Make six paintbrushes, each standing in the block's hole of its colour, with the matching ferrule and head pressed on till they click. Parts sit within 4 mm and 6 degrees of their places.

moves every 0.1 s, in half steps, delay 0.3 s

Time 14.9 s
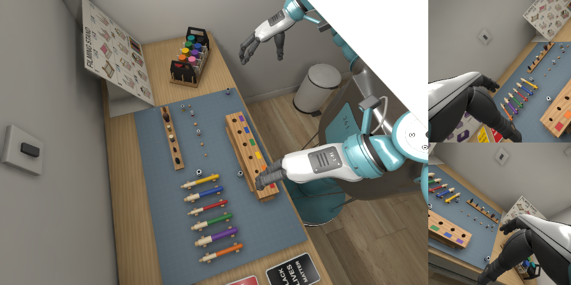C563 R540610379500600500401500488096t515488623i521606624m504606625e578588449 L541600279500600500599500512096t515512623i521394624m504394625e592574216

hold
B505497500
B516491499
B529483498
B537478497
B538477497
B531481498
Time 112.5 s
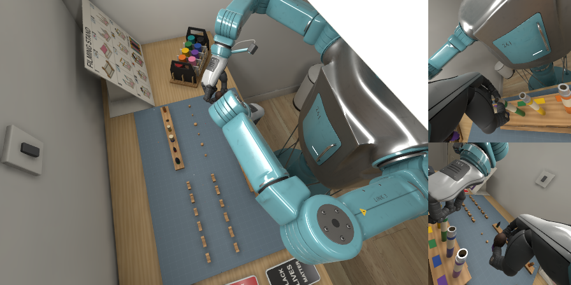C563 R511632357517596479431496428005t518532606i518560608m506545563e547600451 L531639332500600500433500426003t517466604i519440605m506457565e545588254

R525504498500498498500 L498476500t500503501i499498502m500500504
L498474498t501503501i500498502m500500506
L500482484508504503500t501503502i500498502m500500506
L501492468515508508500i500498501m500500505
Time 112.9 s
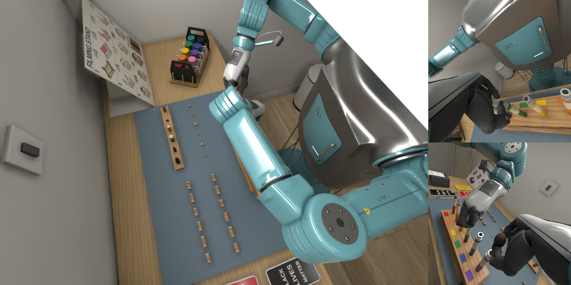C563 R523628357516597480432496427005t518532606i518560608m506545563e549598453 L531635332500600500433500426008t516469604i518437605m506457566e545586254

L499496451522512514500
L499496441528514514500m500500502
L500496437530516517500t500500501
L498498435530516517500
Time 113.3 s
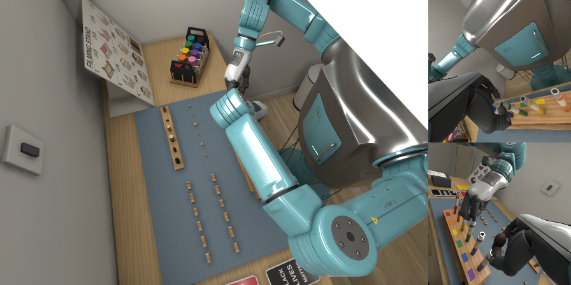C563 R523628357517597480433497426005t518532606i518560608m506545563e549599453 L531632326494599510429503429011t517472606i518434607m506457573e548587246

L498498435530516517500
L498498435530516515500
L498498437530516517500
L498498437530516517500m500500501
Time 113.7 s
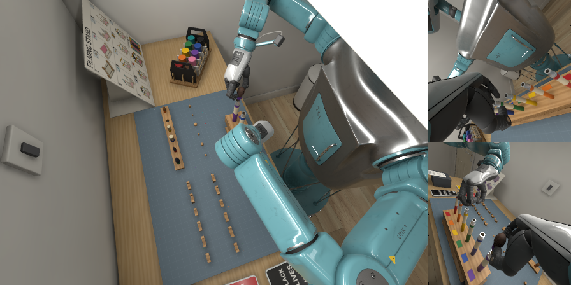C563 R523628357517597480433497426005t518532606i518560608m506545563e549599453 L530631314485593532421508439012t517472607i518434607m506457574e557595230

L498498437530516517500
L496498437530516517500
L496498437530516517500
L495500439530516517500
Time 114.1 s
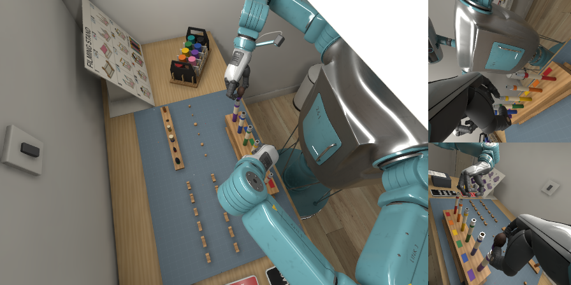C563 R523628357517597480433497426005t518532606i518560608m506545563e549599453 L529630301479582554414510451012t517472607i518434607m506457574e567603219

L495500439532516517500
L495500439532516517500e525514486
L495500439530516517500
L495498439530516517500
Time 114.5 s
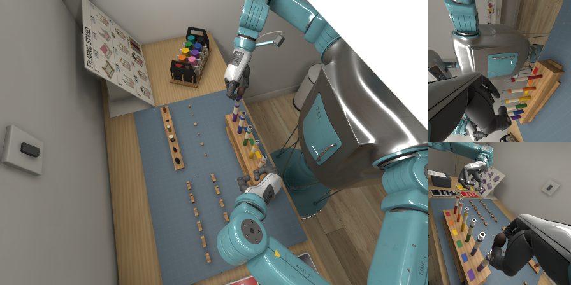C563 R523628357517597480433497426005t518532606i518560608m506545563e549599453 L528629289477564573407509463012t517472607i518434607m506457574e575608214

L495500439530516517500
L495500443528516516500
L497500455522512514500
L497500467517508511500
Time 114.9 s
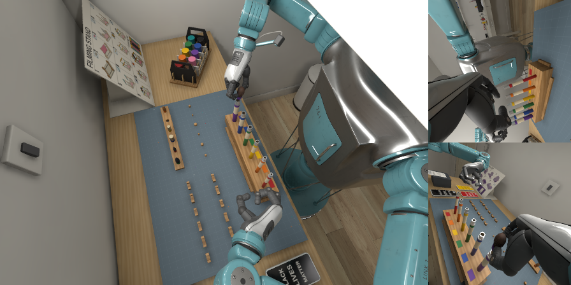C563 R523628357517597480433497426005t518532606i518560608m506545563e549598453 L527628276480544588403504476012t517472607i518434607m506457574e579611212

L499500484509504505500
hold
hold
hold
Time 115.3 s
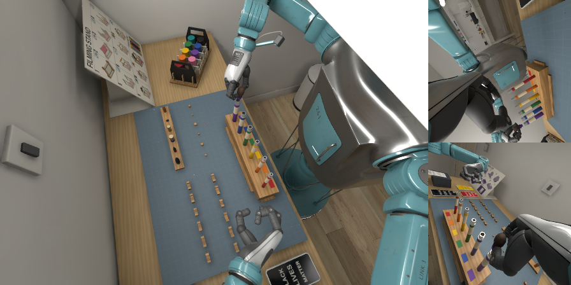C563 R523628356517597480433497426005t518532606i518560608m506545563e549598453 L527628269483531594402500482012t517472607i518434607m506457574e579614212

hold
R497504504
R497508506498500502500
R497510506
R500508502
R500508500
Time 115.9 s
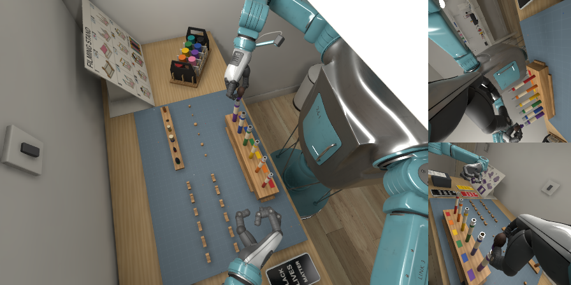C563 R522629357517597480433497426005t518532606i518560608m506545563e550599454 L527628269483531594402500482012t517472607i518434607m506457574e579614212

R500510500
R500510500
R500508500
R500508500t501510496i502490496
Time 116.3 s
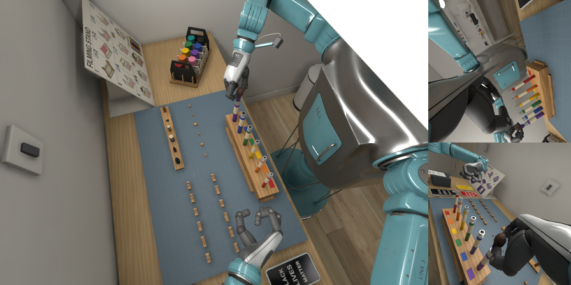C563 R522631357516596479433495426005t518532606i518560608m506545563e550600454 L527628269483531594402500482012t517472607i518434607m506457574e579614212

R502510502
hold
R500506500
hold
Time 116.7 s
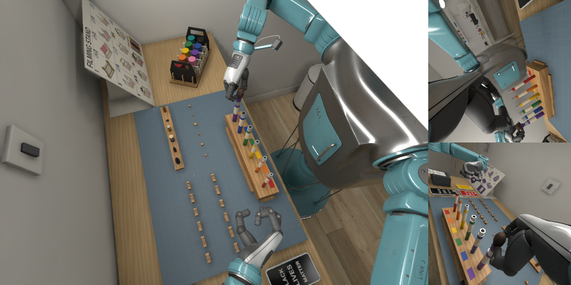C563 R522632357516596479433495426003t517533606i519558607m506545563e550601455 L527628269483531594402500482012t517472607i518434607m506457574e579614212

hold
hold
R502508500502500502500
R502512500505500505500
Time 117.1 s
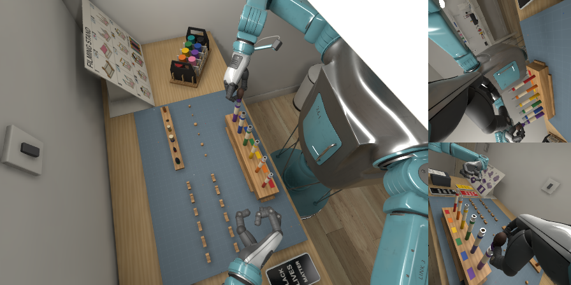C563 R522632357516596479433495426003t518533606i519559607m506545563e550601455 L527628269483531594402500482012t517472607i518434607m506457574e579614212

R502516500507500505500
R502520502509500507500
R502522502509500509500
R502528502511500508500
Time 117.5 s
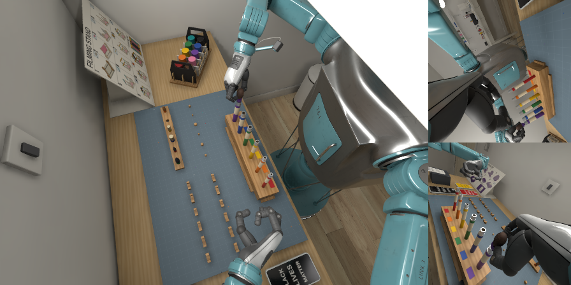C563 R522633357513597481433495426003t518534605i519559607m506545563e550601454 L527628269483531594402500482012t517472607i518434607m506457574e579614212

R502534502511502506500 L498502500
R502538502509502505500
R504538503
hold
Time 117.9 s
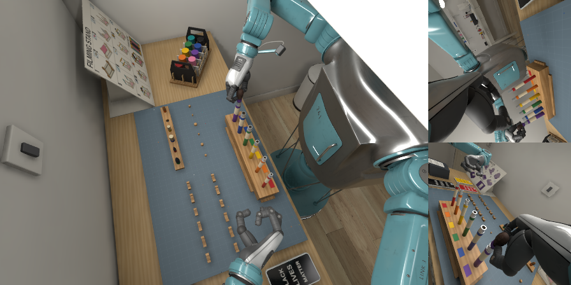C563 R522634358506599486432494427002t518534604i519559606m506545563e549600453 L527628269483531594402500482012t517472607i518434607m506457574e579614212

hold
hold
hold
hold
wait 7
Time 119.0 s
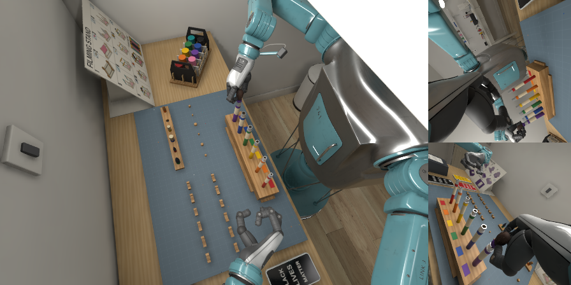C563 R522634358504599486432493427002t518535603i519560605m506545563e549600453 L527628269483531594402500482012t517472607i518434607m506457574e579614212

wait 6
R502524502
R500512502t500505499i500491499e497490493
R500502500t500502499i500497499e498488498
R500496498502498498500t500500499i500500499
R498494498495498491500t500498500i501501499
R498494498488500484500t500497501i501501499
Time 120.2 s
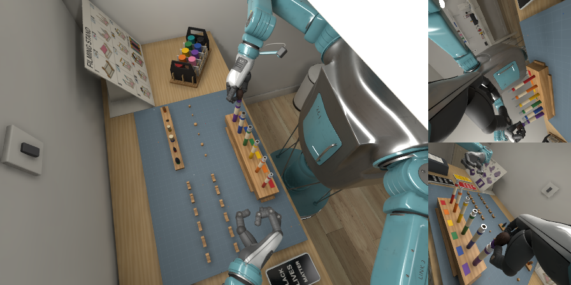C563 R522634358505599488432495427003t518535604i518560606m506545563e549598453 L527628269483531594402500482012t517472607i518434607m506457574e579614212

R498494498483500479500
R500496498483498479500t500499500
R500498498488500486500t500499499
R500500500t500500499
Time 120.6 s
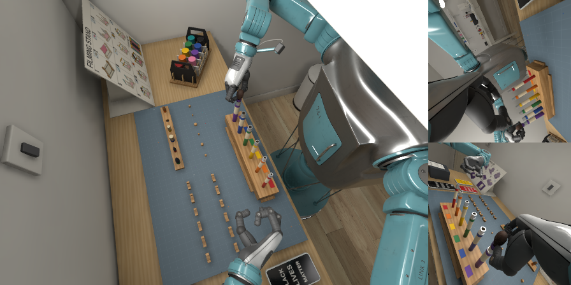C563 R522632357515597481432496426006t518532605i519562605m506545563e550600454 L527628269483531594402500482012t517472607i518434607m506457574e579613212

hold
hold
hold
hold
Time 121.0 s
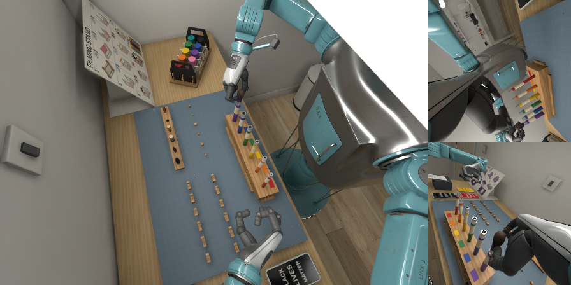C563 R523632357521595476432497427007t518531604i519562605m506545563e550601455 L527628269483531594402500482012t517472607i518434607m506457574e579613212

hold
R500502498
hold
R502502500
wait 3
Rt499495501i498506501m500499503
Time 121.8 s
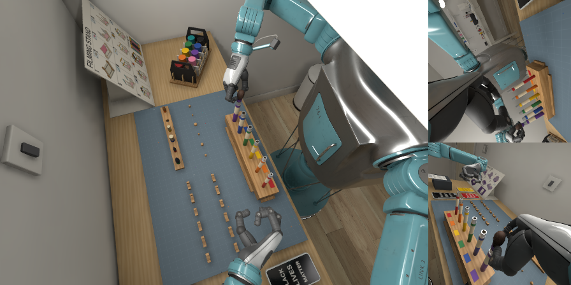C563 R523632357521595476432497427007t518532604i519562605m506545563e550601455 L527628269483531594402500482012t517472607i518434607m506457574e579614212

Rt499494502i498507502m500499507
Rt499494502m500498507
Rm500500506
Rm500500505
Ri500501501
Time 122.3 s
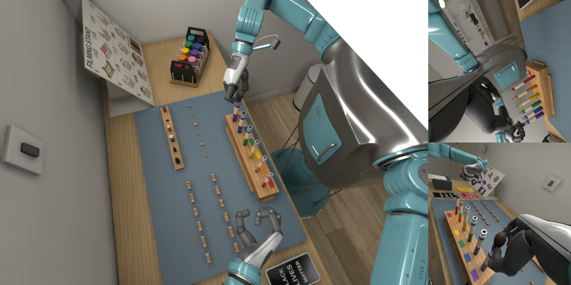C563 R523632357521595476432497427014t517527605i518568606m506544568e551601455 L527628269483531594402500482012t517472607i518434607m506457574e579614212

R500498500
hold
hold
hold
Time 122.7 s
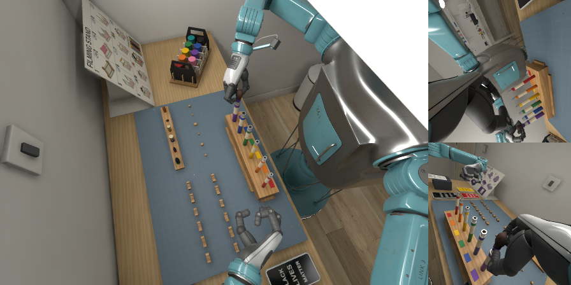C563 R523632357521595476432497427017t517524606i517569607m506543573e551601455 L527628269483531594402500482012t517472607i518434607m506457574e579614212

Rm500500501
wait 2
Rt500505500i500495500
hold
R500500498i500495500
Ri501495500
Ri501495500
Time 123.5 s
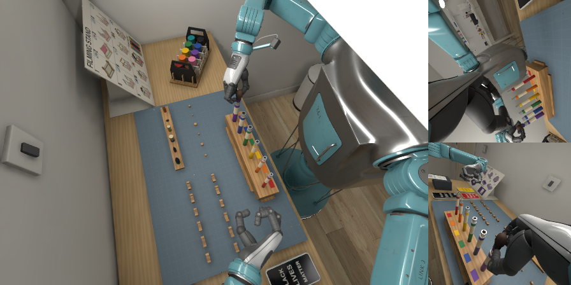C563 R523632357521595476432497427012t517528606i517566608m506543574e550601455 L527628269483531594402500482012t517472607i518434607m506457574e579614212

Rt501502500i501495500
Rt500499500i500499499
Rt500502499i500497498m500500499
Rt500504498i500495497m500500497
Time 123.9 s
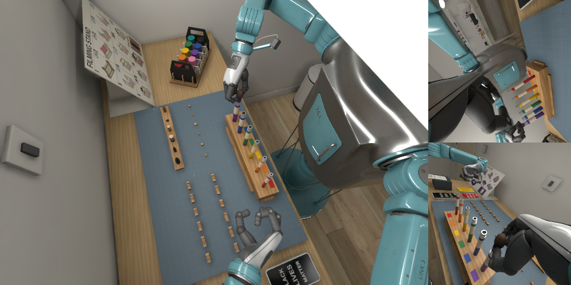C563 R523632356521595476432497427008t517529606i518561608m506543575e550601454 L527628269483531594402500482012t517472607i518434607m506457574e579614212

Rt501505498
Rt501506498i501494498m500500497
Ri501493497m500500497
Rt500506498m500500497
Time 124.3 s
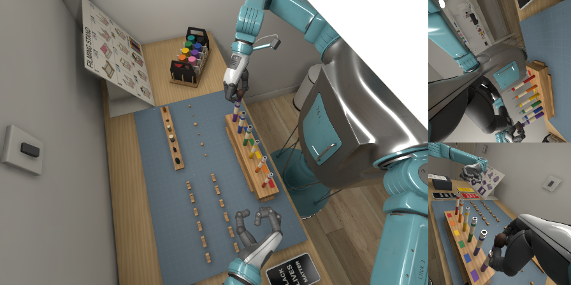C563 R523632356521595476432497427006t518531606i518560607m506543572e550601454 L527628269483531594402500482012t517472607i518434607m506457574e579614212

R500500498i501492497m500500497
Rm500500497
Rt500506497m500500497
Rm500500497
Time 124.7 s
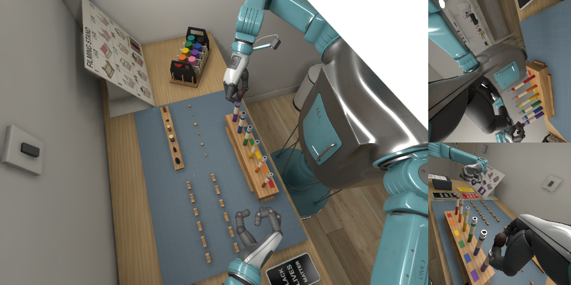C563 R523632356521595476432497427005t518532606i518560608m506543568e550601454 L527628269483531594402500482012t517472607i518434607m506457574e579614212

Ri502491496m500500497
Rt500506497m500501498
Rt500507497
Ri501491495m500501499
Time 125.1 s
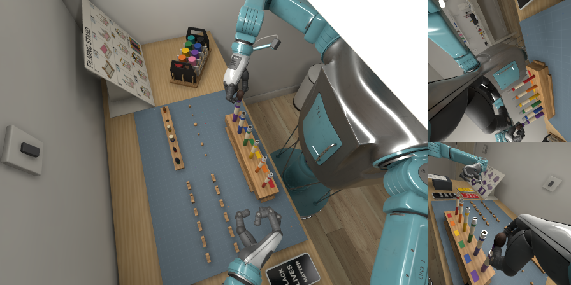C563 R523632356521595476432497427004t518532606i518560608m506543565e550601454 L527628269483531594402500482012t517472607i518434607m506457574e579614212

Rm500501499
Rt501507496i502490495
hold
Rt501508496
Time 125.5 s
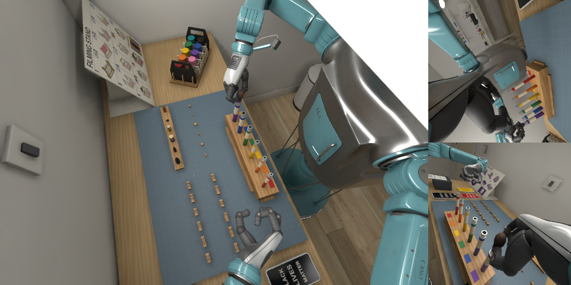C563 R523632356521595476432497427005t517532606i518560608m506545563e550601454 L527628269483531594402500482012t517472607i518434607m506457574e579614212

R498498500
hold
R500498500i501489494
hold
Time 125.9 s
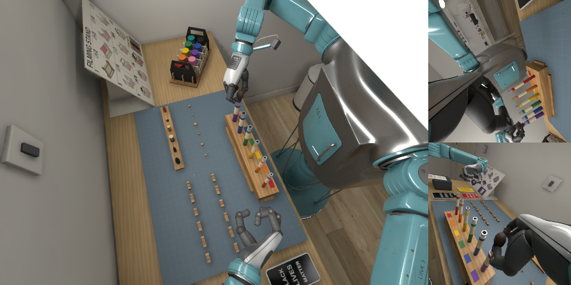C563 R523632356521595476432497427005t518533606i519560608m506545563e550601454 L527628269483531594402500482012t517472607i518434607m506457574e579614212

hold
Rt500509496
Rt501507497i502491496
Rt500502499i500497499
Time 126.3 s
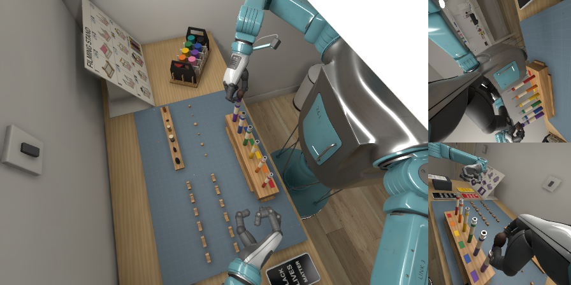C563 R523632356521595476432497427005t518533606i518560608m506545563e550601454 L527628269483531594402500482012t517472607i518434607m506457574e579614212

Rt500499500i500501500
Rt500498500
Ri500501499
Rt500498499i500501499
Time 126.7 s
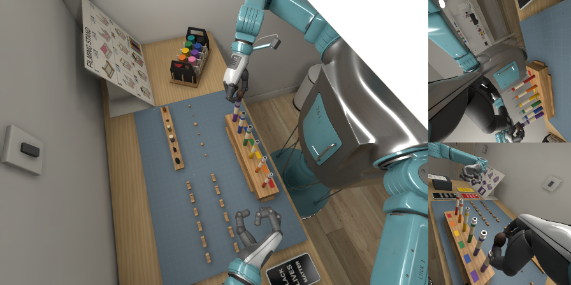C563 R523632356521595476432497427006t518532606i518561609m506545563e550601454 L527628269483531594402500482012t517472607i518434607m506457574e579614212

hold
Rt500498500i500501500
Rt500499500
Rt500500501i500501500m500499502
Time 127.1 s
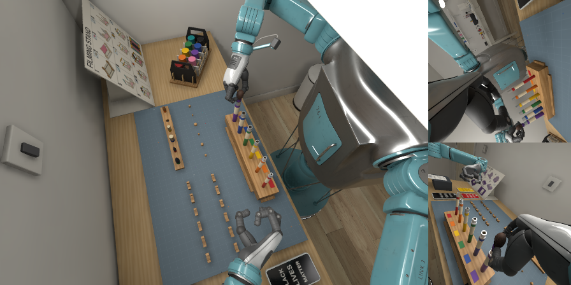C563 R523632356521595476432497427009t518529606i518563608m506545563e550601454 L527628269483531594402500482012t517472607i518434607m506457574e579614212

R500500498t500501500m500499506
R502500498m500498507
R505500497m500499507
Rm500500505
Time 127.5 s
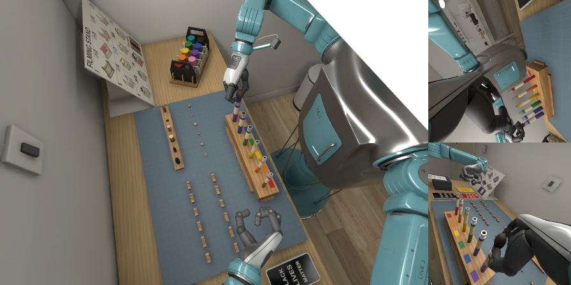C563 R523632356521595476432497427010t518529606i518564608m506544565e550601454 L527628269483531594402500482012t517472607i518434607m506457574e579614212

hold
hold
Rt500505500i501495500m500500502
hold
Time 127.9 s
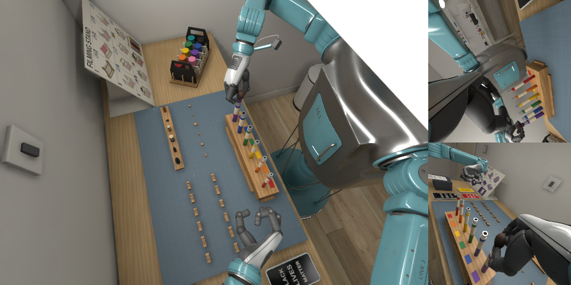C563 R523632356521595476432497427009t518529606i518564608m506543573e550601454 L527628269483531594402500482012t517472607i518434607m506457574e579614212

Rt500501500i500499499
Rt500503498i500497497m500500499
Rt500507496i501493495m500500497
Rt501510495i502490495
Rt501509496m500500497
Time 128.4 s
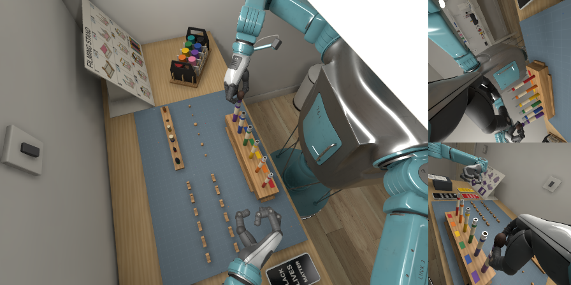C563 R523632356521595476432497427007t518531607i518563608m506543574e550601454 L527628269483531594402500482012t517472607i518434607m506457574e579614212

Rt501509497i502490496m500500497
Rm500500497
Rm500500497
R498500502t501509496m500500497
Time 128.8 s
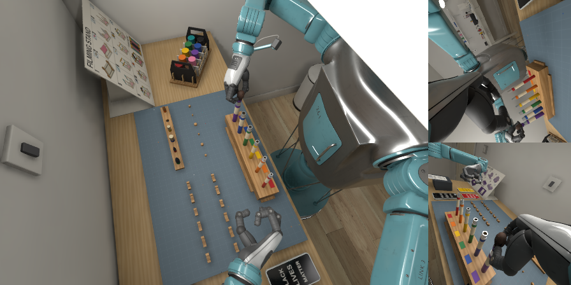C563 R523632356521595476432497427004t518533605i518561607m506543571e550601454 L527628269483531594402500482012t517472607i518434607m506457574e579614212

R497500504
R497500506m500500497
R497500506
hold
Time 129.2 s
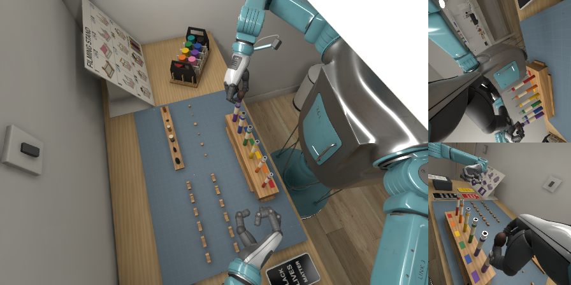C563 R523632356521595476432497427004t518533606i519561607m506543567e550601454 L527628269483531594402500482012t517472607i518434607m506457574e579614212

R500500502m500501498
hold
hold
hold
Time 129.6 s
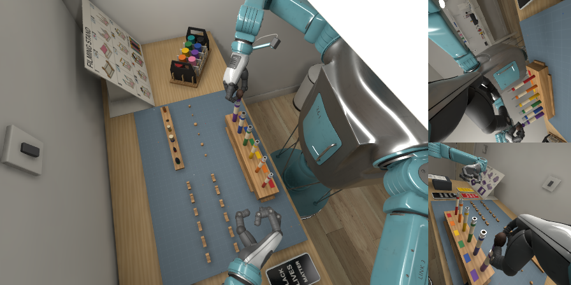C563 R523632357521595476432497427004t518533606i519561607m506544563e551601455 L527628269483531594402500482012t517472607i518434607m506457574e579614212

hold
R502502500502500502500
R502504498503500505500
R502506498505500507500
R502510500507500507500
R502514500507500507500
R502518500507500507500
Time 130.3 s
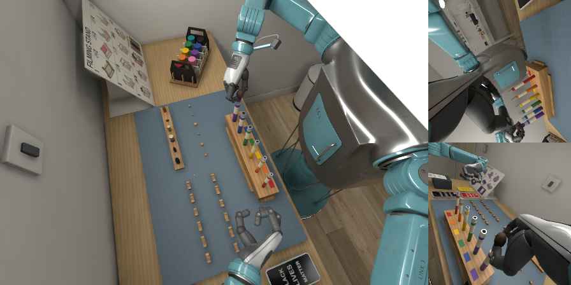C563 R523632357519596478432496427004t518533605i519561607m506544563e550601454 L527628269483531594402500482012t517472607i518434607m506457574e579614212

R502524502507500505500
R501530504508500503500
R501534504508500503500 L498500500
R503538505
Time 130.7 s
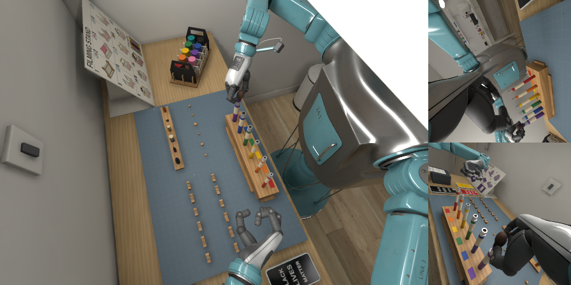C563 R523633357513597481432495426004t518534604i519561606m506544563e550600454 L527628269483531594402500482012t517472607i518434607m506457574e579613212

R503538505504500499500
hold
hold
hold
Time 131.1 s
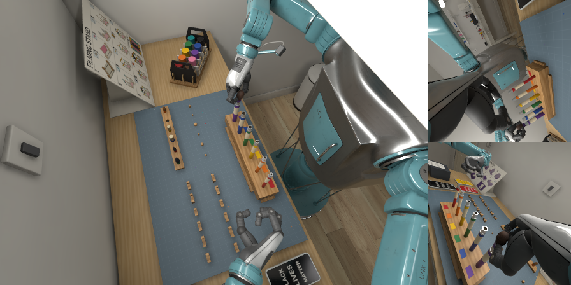C563 R523635357510598484433495426003t519535603i519562605m506544563e550600454 L527628269483531594402500482012t517472607i518434607m506457574e579614212

hold
R497516506
R493504507t500505500i501492499
R491496505t500502500i500497500
R496488501t500500499i500500499
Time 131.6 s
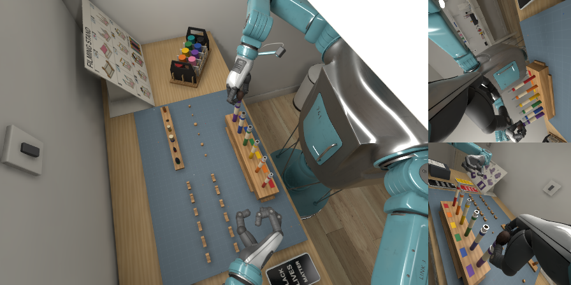C563 R523635357510598484433495426003t519535603i519562605m506544563e550600454 L527628269483531594402500482012t517472607i518434607m506457574e579614212

R500486500t500499499i500501499
R500488498t500498500i500501499
R500486500t500497499i500501499
R500482500t499493501i499505500m500500502
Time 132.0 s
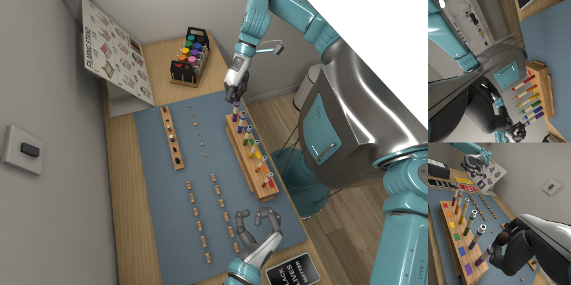C563 R522633358511598485433496426005t519534604i519563606m506544563e549599453 L527628269483531594402500482012t517472607i518434607m506457574e579614212

R500472500t498490501i498508501m500499506
R500462500t498493502e499476494
R498456500t499497502i499502502m500500506
R496460499t500502501i500498501m500500507
